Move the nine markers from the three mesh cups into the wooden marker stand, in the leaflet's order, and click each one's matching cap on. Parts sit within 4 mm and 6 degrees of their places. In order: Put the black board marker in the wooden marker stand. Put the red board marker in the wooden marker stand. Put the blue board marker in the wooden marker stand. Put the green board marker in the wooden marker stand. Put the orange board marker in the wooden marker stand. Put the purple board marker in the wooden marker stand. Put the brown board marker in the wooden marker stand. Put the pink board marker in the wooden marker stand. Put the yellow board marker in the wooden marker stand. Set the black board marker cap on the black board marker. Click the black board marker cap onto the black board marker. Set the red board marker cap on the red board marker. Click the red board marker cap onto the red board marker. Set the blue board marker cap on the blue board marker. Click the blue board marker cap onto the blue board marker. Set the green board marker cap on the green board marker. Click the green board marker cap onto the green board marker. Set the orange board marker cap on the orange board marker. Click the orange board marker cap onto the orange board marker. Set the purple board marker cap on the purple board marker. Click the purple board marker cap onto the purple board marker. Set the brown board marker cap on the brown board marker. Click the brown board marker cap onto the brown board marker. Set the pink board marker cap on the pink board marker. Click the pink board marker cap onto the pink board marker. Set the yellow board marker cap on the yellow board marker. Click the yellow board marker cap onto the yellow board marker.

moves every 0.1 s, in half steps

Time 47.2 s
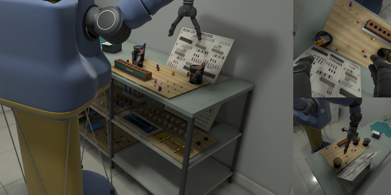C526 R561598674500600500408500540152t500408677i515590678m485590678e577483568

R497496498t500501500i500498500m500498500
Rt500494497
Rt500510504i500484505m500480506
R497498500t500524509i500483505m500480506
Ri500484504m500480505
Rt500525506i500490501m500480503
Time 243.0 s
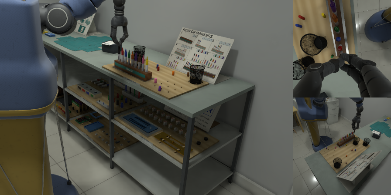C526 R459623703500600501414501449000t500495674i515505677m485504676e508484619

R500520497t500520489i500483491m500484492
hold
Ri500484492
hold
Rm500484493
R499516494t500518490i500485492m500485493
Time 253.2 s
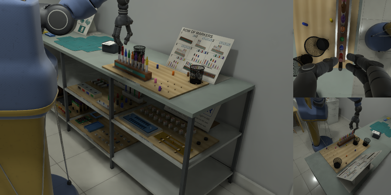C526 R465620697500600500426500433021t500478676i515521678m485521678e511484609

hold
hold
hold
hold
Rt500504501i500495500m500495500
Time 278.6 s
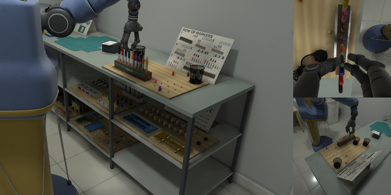C526 R478626685493600500427495432013t500484677i515525678m485516679e523495592

Rm500504500
Rt500495500i500500499m500505500
Rt500496500i500496500
Ri500494500m500502499
Ri500494500
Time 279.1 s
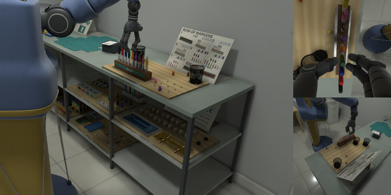C526 R478626685493600500427495432022t500478677i515525678m485521679e523495592

R498490499
R498476499i500498500
R495468496501500496500
R491468495501500488500
R489476494501500488500
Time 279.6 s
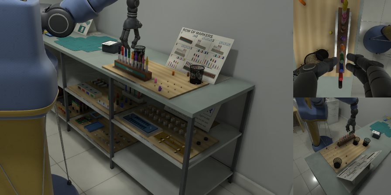C526 R477621685497600500426498432021t500478677i515521678m485521678e520491592

R492488497501500493500
hold
hold
hold
hold
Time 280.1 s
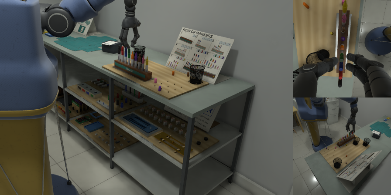C526 R477620684500600501426500432021t500478677i515521678m485521678e519489593

Rt500505500i500496500m500496500
Rt500506500i500495500m500495500
Rt500506500i500495500m500495500
Rt500506500i500495500m500495500
Rt500506500i500495500m500495500
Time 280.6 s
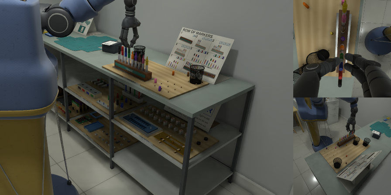C526 R477620684500600501426500432007t500486677i515515678m485515678e519489593

Rt500506500i500495500m500495500
Rt500505500i500495500m500495500
Ri500495500m500495500
R500498497i500499500m500499500
R500502497t500507497i500495498m500495498
